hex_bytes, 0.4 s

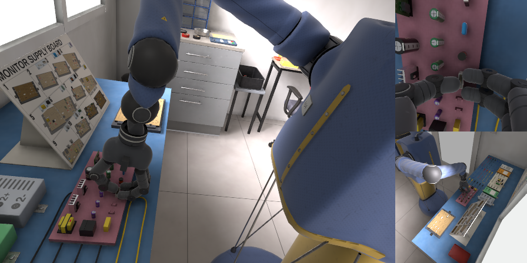R -122 508 457, -18 98 0, 98 17 5, 1, tips 0 -13 159, 15 11 160, -15 11 160. Camera 531, 9 53 84, 99 -17 0

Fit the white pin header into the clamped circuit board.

7FD7EF79C800800800FFF80080D7FB8007E77F08007F37F2
